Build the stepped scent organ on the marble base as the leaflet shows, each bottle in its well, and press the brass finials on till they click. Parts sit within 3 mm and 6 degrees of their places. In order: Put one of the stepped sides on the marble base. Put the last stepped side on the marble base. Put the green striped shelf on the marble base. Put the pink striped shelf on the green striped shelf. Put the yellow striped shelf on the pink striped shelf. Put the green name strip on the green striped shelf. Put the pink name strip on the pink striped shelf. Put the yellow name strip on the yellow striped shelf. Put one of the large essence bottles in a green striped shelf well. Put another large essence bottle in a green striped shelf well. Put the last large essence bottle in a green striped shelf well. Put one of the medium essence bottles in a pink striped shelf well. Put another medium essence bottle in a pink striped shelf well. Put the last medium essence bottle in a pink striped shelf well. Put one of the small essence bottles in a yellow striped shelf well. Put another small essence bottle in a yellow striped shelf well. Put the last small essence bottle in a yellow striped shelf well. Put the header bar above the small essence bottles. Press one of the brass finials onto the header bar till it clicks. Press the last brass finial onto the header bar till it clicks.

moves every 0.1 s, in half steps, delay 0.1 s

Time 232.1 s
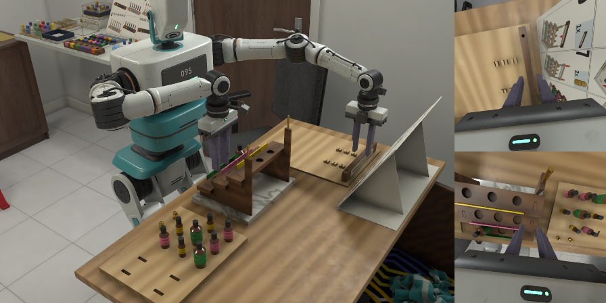C530 R486686551500600500440500420034e422620516 L609710608500600500579500439036e557631661

R466502406
R468512408e441512490
R468524410e443516492
R468528410e450520495
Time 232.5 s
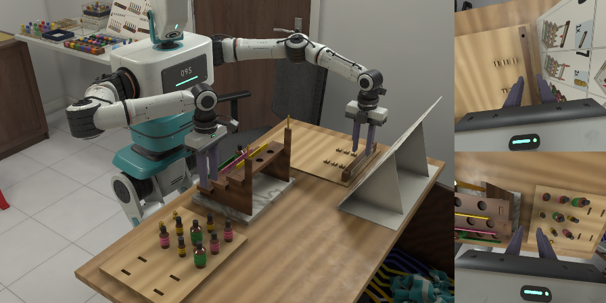C530 R478688531500600500440501420034e407623513 L609710608500600500579500439036e557631661

R467528412e456518497
R472522423
R478520439
R485524456
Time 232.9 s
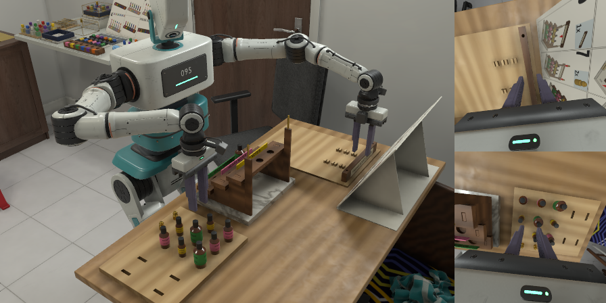C530 R471693513500600500440500420034e397628512 L609710608500600500579500439036e557631661

R491526473
R496516485
hold
hold
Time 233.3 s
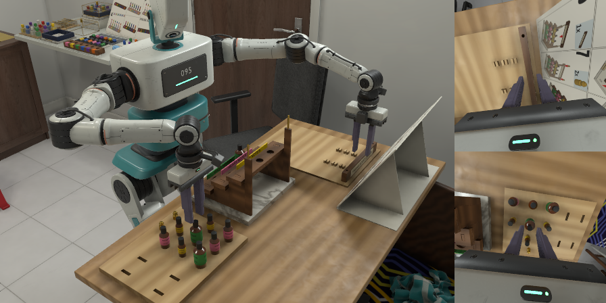C530 R469698507500600500440500420034e394630512 L609710608500600500579500439036e557631661

hold
hold
R500516500
R500532500
R500536500
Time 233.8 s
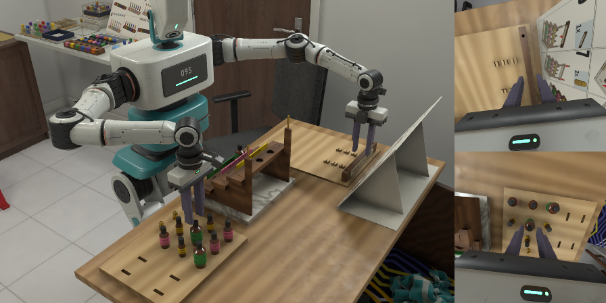C530 R469700507500600500440500420034e394630512 L609710608500600500579500439036e557631661

R500528500
R500516500
hold
hold
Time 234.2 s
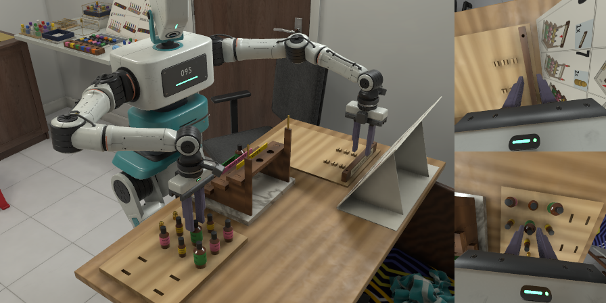C530 R469705507500600500440500420034e395633512 L609710608500600500579500439036e557631661

R500500500500500500466
hold
hold
hold
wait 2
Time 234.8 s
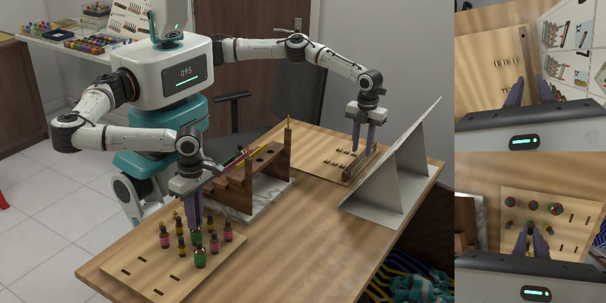C530 R469705507500600500440500420015e395633512 L609710608500600500579500439036e557631661

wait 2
R502478504
R503454510
R507432525
R514418540e514464504
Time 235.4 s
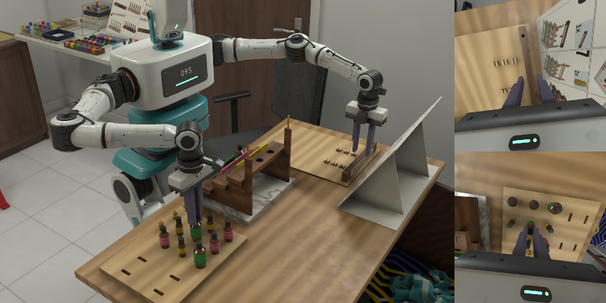C530 R470700508500600500440500420015e395631512 L609710608500600500579500439036e557631661

R519428562e522460504
R523448581
R526464591
R528472596
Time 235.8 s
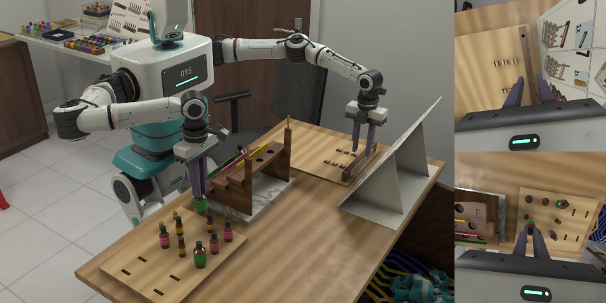C530 R474685522500600499440499420015e400624513 L609710608500600501579500439036e557631661

R530474596
R530474596
R530474598e561470517
R530478598e562468521
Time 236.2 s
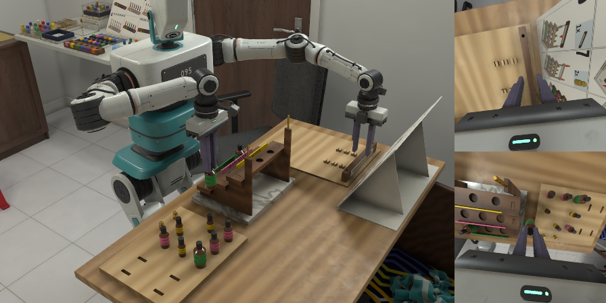C530 R481679543500600499440499420015e412619514 L609710608500600501579500439036e557631661

R530486598e568474525
R530494598e569480530
R528498594e567482533
R527502585e563486535
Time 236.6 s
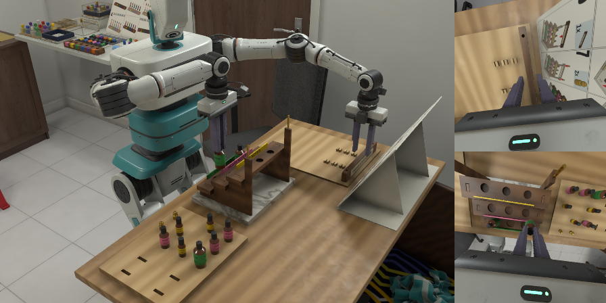C530 R487676565500600499440499420015e428612520 L609710608500600501579500439036e557631661

R522514571e553494530
R516530556
R508552533
R504564515
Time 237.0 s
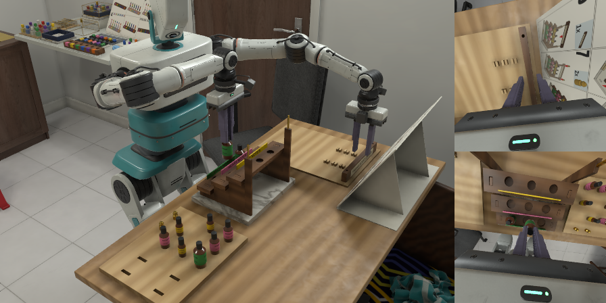C530 R493679581499600499440499420015e440611527 L609710608500600500579500439036e557631661

R502552504
R500530500
R500512500
R500502498
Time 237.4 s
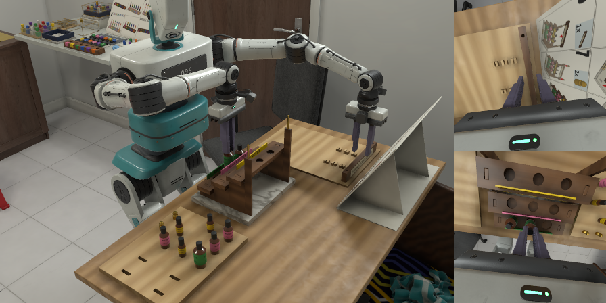C530 R493690583500600500440500420015e443616527 L609710608500600500579500439036e557631661

hold
hold
hold
R500504500
R500510498
